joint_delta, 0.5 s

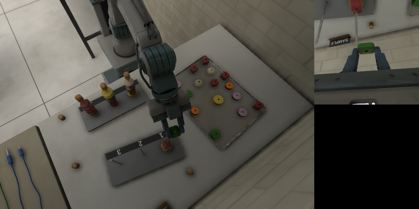R joints 13 22 6 75 -3 46 2, 715 -104 206, 59 -9 -80, 16 99 0, 33. Torso joints 352. Base. Camera 804 -213 712, -35 20 -92, 51 86 -1

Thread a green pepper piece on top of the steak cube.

R524508503484514507473498 B500500500
